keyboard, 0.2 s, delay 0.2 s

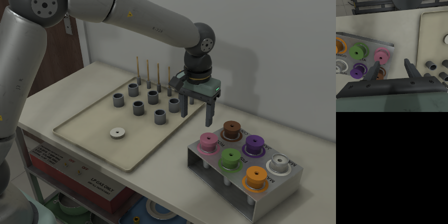R 66 561 777, 0 100 1, -82 0 57, 66. Base. Camera 735, -1 57 82, 100 2 0

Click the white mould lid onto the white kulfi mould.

> a39 f19 w23
